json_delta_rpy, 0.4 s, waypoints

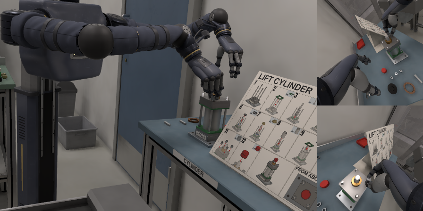R 603 111 168, 8 30 -95, 97 -25 0, 1, tips 16 35 124, 17 58 125, 6 45 63, -10 42 57, -22 41 52. L 544 330 216, 0 0 -100, -87 49 0, 90, tips 15 6 124, 24 -99 125, 7 -99 125, -10 -40 66, -22 -39 59. Base. Camera 1055 -956 427, -51 82 -26, 84 54 9

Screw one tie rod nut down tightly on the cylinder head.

{"right": {"position": {"x": -1.2, "y": -0.1, "z": 0.7}, "rotation": {"roll": 5.4, "pitch": -1.0, "yaw": -37.2}, "grip": 0.00, "thumb": {"thumb_x": 0.7, "thumb_y": 14.3, "thumb_z": -4.9}, "index": {"index_x": 2.3, "index_y": -16.6, "index_z": -6.4}, "middle": {"middle_x": 0.0, "middle_y": 0.4, "middle_z": -1.0}, "ring": {"ring_x": -0.2, "ring_y": 1.1, "ring_z": -1.1}, "little": {"little_x": 0.1, "little_y": 0.8, "little_z": -0.8}}, "left": {"position": {"x": -0.2, "y": -0.6, "z": 0.3}, "thumb": {"thumb_x": 0.0, "thumb_y": 0.8, "thumb_z": -0.1}, "middle": {"middle_x": 0.0, "middle_y": 0.2, "middle_z": 0.0}, "ring": {"ring_x": 0.0, "ring_y": -0.1, "ring_z": 0.2}, "little": {"little_x": 0.8, "little_y": 0.6, "little_z": -0.7}}, "base": {"forward": -0.1, "left": 0.0, "turn_left": 0.0}}
